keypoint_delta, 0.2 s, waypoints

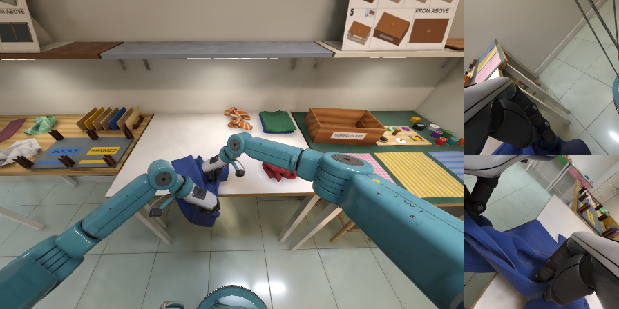R -76 532 370, 0 100 1, -100 0 5, 0, tips -7 43 120, 20 36 120, 5 48 126. L -84 528 230, 0 100 2, -100 0 8, 0, tips -1 -49 120, 18 -29 115, 4 -59 131. Base. Head -1 46. Camera 1340, 0 72 70, 100 0 0

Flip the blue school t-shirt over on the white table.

R501500501500499500500499500t525530489i499492495m501488493 L500500498501500500501500500t518477490i500500501m501523488 B501500500
